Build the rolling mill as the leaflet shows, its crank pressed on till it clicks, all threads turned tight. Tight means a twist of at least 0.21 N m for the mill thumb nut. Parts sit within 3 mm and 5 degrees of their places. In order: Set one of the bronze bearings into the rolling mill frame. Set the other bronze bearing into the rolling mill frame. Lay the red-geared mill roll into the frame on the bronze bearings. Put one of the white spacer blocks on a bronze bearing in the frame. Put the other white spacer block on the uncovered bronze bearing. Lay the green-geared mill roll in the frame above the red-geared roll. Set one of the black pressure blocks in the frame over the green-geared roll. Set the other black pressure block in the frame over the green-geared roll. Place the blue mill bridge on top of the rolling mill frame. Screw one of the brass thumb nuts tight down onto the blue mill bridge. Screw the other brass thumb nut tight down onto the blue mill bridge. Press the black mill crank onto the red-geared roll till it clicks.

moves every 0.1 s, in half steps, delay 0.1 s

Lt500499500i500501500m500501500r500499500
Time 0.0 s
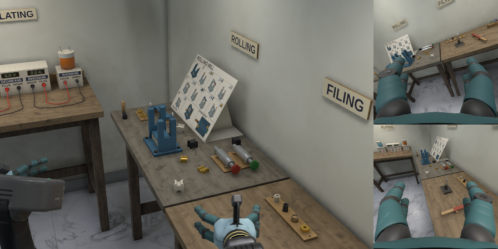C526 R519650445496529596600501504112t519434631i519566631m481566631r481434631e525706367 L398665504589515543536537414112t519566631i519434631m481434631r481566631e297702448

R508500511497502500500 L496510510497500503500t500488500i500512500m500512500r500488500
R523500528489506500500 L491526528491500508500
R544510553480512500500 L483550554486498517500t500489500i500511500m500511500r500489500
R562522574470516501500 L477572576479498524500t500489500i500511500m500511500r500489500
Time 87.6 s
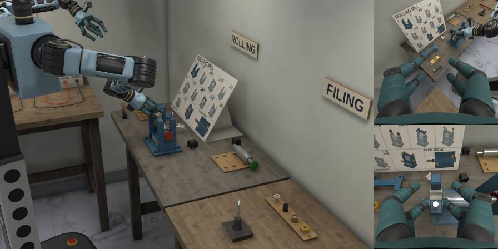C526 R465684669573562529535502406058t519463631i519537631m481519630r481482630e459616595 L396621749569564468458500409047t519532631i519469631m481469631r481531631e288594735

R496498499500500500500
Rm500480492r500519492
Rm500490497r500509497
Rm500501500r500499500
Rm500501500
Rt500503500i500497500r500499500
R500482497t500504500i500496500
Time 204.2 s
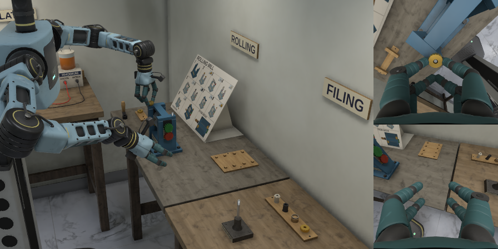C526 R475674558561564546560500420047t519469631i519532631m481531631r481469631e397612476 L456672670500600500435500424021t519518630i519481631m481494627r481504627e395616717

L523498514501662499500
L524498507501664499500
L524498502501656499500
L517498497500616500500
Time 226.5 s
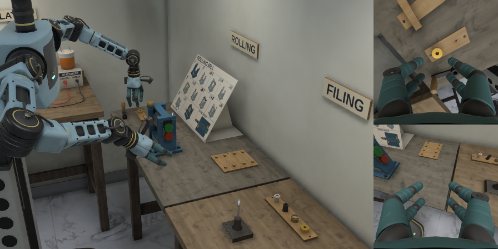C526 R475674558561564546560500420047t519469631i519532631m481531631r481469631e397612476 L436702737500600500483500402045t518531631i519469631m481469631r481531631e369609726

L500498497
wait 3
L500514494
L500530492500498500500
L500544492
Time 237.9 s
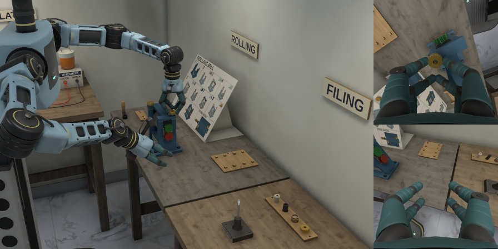C526 R475674558561564546560500420047t519469631i519532631m481531631r481469631e397612476 L484672646500600500405500530021t519518630i519480631m481494626r481506626e423610692

hold
hold
hold
hold
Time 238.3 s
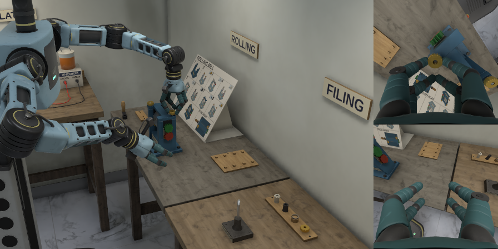C526 R475674558561564546560500420047t519469631i519532631m481531631r481469631e397612476 L485672646500600500409500542021t519517630i519480631m481494626r481506626e423610692

L496498504t500488496i501520492m500508496r500492496
L494494503501492499500t500496499i500507498m500503499r500497499
L487494507501452499500t500501500i500499500m500499500r500501500
L480494508500406500500t500503500i500497500m500497500r500503500
L475496506500368500500t500504500i500497500m500496500r500504500
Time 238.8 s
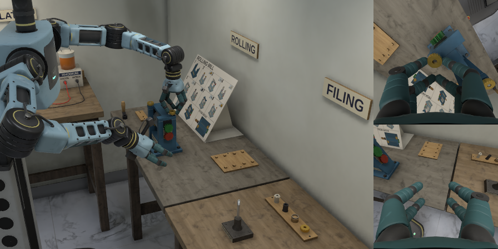C526 R475674558561564546560500420047t519469631i519532631m481531631r481469631e397612476 L484672646500600500403500524026t519519630i519477631m481493627r481507627e423609693

L473498501500348500500
L472500494500340500500t500501500m500498500r500502500
L475500489500338500500i500501500m500493502r500507502
L477500483500336500500t500501500i500502500m500491503r500509503
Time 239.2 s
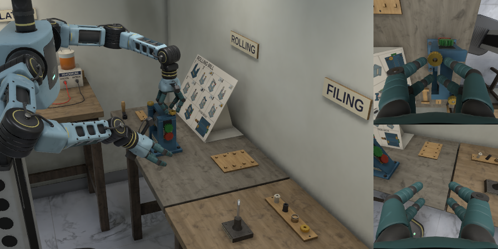C526 R475674558561564546560500420047t519469631i519532631m481531631r481469631e397612476 L480672646500600500417500445030t519521630i519476631m481489627r481511627e421611695

L482498479500336500500m500490503r500510503
L486498474499336499500i500501500m500492503r500508503
L492498475499336499500
L497500475500336500500m500497501r500503501
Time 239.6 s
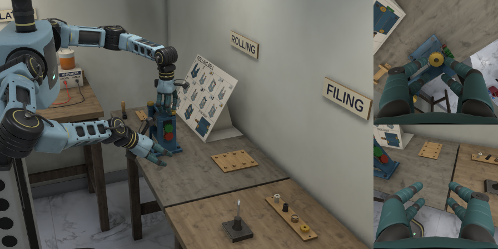C526 R475674558561564546560500420047t519469631i519532631m481531631r481469631e397612476 L478672642500600500489500401029t519523630i519477631m481479631r481521630e421613694

L504498476500336500500
L509500477500336500500
L513500479500336500500t500500501m500499500r500501500
L518500485500336500500
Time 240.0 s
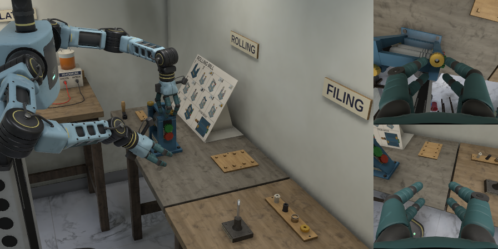C526 R475674558561564546560500420047t519469631i519532631m481531631r481469631e397612476 L479672638500600500569500428030t519523631i519477631m481478631r481522631e423614690

L523498489501336499500
L524498496501336499500
L525498500500336497500
L524500507500338497500
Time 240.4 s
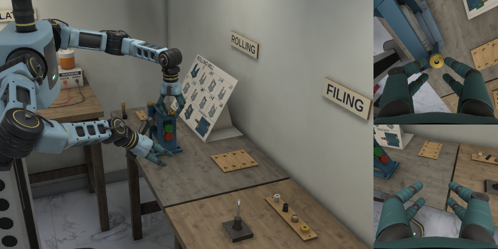C526 R475674558561564546560500420047t519469631i519532631m481531631r481469631e397612476 L483672637500600500600500507030t519523632i519477631m481477631r481523631e425616686

L521500513499338499500
L518500518500336500500
L515498521500336500500
L510498524500336500500
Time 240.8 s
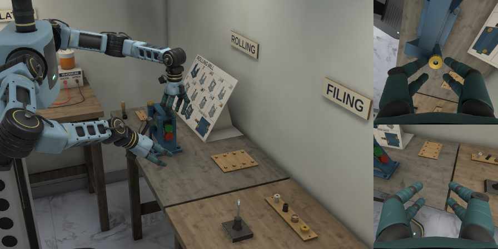C526 R475674558561564546560500420047t519469631i519532631m481531631r481469631e397612476 L487672639500600500558500581030t519523632i519477631m481477631r481523631e425617684

L506498528500336500500
L498500530501336499500
L493500527500346500500
L491500520500386500500
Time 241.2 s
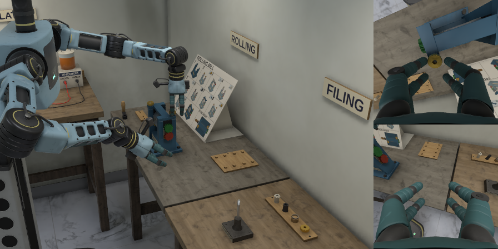C526 R475674558561564546560500420047t519469631i519532631m481531631r481469631e397612476 L487672643500600500475500597030t519523632i519477631m481477631r481523631e424619686

hold
L496498507500470500500
hold
hold
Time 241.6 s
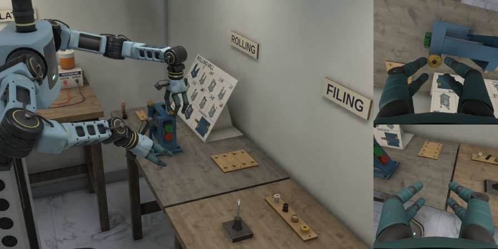C526 R475674558561564546560500420047t519469631i519532631m481531631r481469631e397612476 L487672644500600500448500586030t519523632i519477631m481477631r481523631e423620687

L496500501
hold
Lt500494499i500505500m500505500r500496500
L497500500500502497500i500501500
Lt500494500r500496500
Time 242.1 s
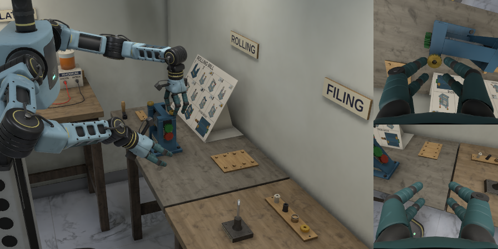C526 R475674558561564546560500420047t519469631i519532631m481531631r481469631e397612476 L487672644500600500448500586026t519519631i519478631m481480631r481520631e423620687

Lt500495500i500499500m500505500r500496500
L499498499500510500500t500501500m500505500r500496500
L501500493500548500500r500496500
L506500486500594500500t500498499i500503499m500501500r500499500
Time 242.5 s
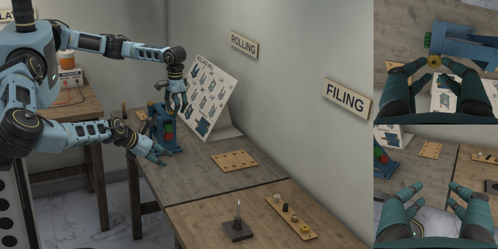C526 R475674558561564546560500420047t519469631i519532631m481531631r481469631e397612476 L487672644500600500454500589026t519519631i519476631m481485631r481516631e423620687

L504500479500634500500t500489497i500515496m500511496r500489496
L502498476500652500500t500481493i500526490m500522489r500479490
L494498475500660500500t500477490i500532485m500528484r500472485
L489498474500662500500m500520487r500480488
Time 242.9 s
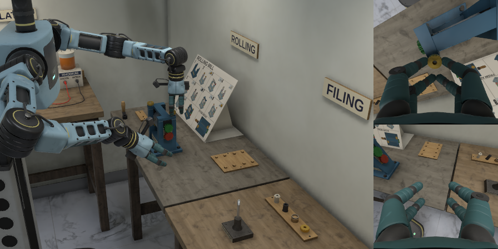C526 R475674558561564546560500420047t519469631i519532631m481531631r481469631e397612476 L487672640500600500526500597021t519517631i519479631m481495627r481506627e425618685

L482498476500664500500t499477490r500481489
L476498479500664500500
L470498484500664500500m500518489
L468498490500664500500
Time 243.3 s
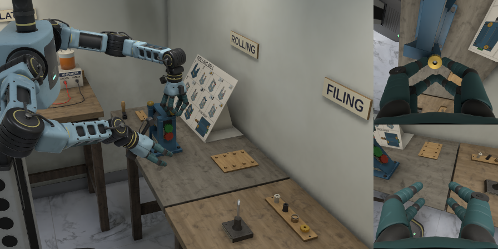C526 R475674558561564546560500420047t519469631i519532631m481531631r481469631e397612476 L485672637500600500591500542021t518517631i519480631m481496627r481506627e425616685

L466498497500664500500
L466498503500664500500
L466498508500664500500
L467498515501662501500
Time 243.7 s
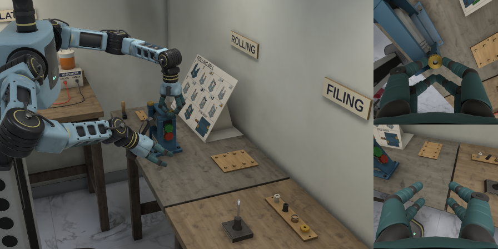C526 R475674558561564546560500420047t519469631i519532631m481531631r481469631e397611476 L481672637501600500590499456021t518517631i519480631m481496627r481506627e424615689

L472498520501662501500
L477498525501662501500
L481498530501664501500
L487498532500664500500
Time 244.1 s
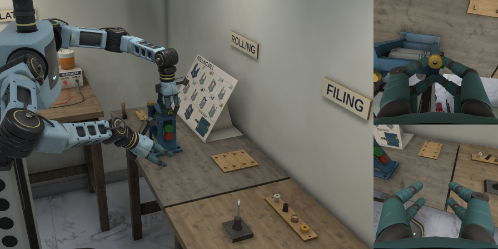C526 R475674558561564546560500420047t519469631i519532631m481531631r481469631e397611476 L479672640501600500524500403021t519517631i519480631m481496627r481506627e422613693

L494498531500664500500
L501498533500662500500
L507498530503662500500
L513498527503662500500
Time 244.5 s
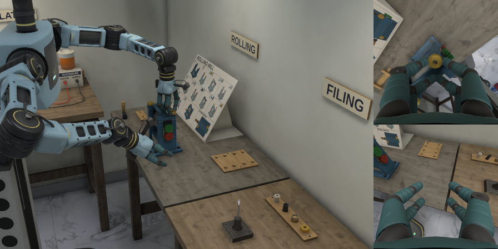C526 R475674558561564546560500420047t519469631i519532631m481531631r481469631e397612476 L479672644501600499441500419021t519517631i519480631m481496627r481506627e421611695

L517498523503662500500
L521498518501664499500
L523498511500664500500
L523498506500656500500
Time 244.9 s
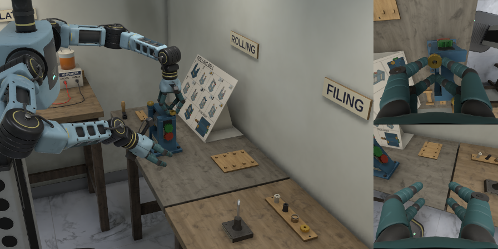C526 R475674558561564546560500420047t519469631i519532631m481531631r481469631e397612476 L482672646500600500400500494021t519516631i519480631m481496627r481506627e422610694

L517498503500614500500
L510498501501568499500
hold
hold
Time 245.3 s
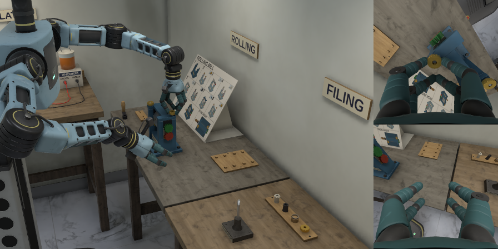C526 R475674558561564546560500420047t519469631i519532631m481531631r481469631e397612476 L484672645500600500409500542021t518516631i519479631m481496627r481506627e423609692

hold
hold
L500496506500498500500t500483493i499525490m500514492r500486492
L501494507499490501500t500494498i500509498m500505498r500495498
L496494510499448501500t500501500i500499500m500499500r500501500
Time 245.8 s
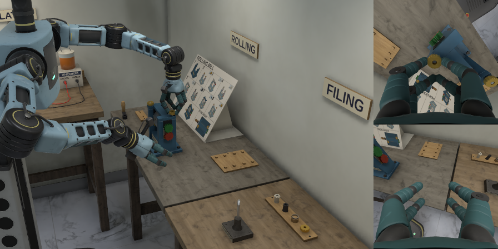C526 R475674558561564546560500420047t519469631i519532631m481531631r481469631e397612476 L484672645500600500410500543021t519516631i519479631m481495627r481506627e423609691

L486496511499402499500t500503500i500497500m500497500r500503500
L479496510500364500500t500504500i500495500m500495500r500505500
L473498504500346500500t500505499i500494499m500488502r500511502
L472498494500338500500i500498500m500487503r500512503
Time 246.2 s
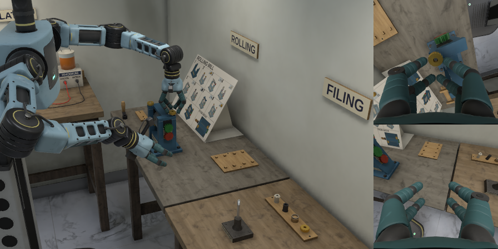C526 R475674558561564546560500420047t519469631i519532631m481531631r481469631e397612476 L482672647500600500401500486031t519522631i519475631m481490628r481511628e422610694

L472500489500336500500i500502500m500488503r500510503
L476500482500336500500t500500501r500507502
L480500480500336500500t500499500
L487498476500336500500t500499500m500497501
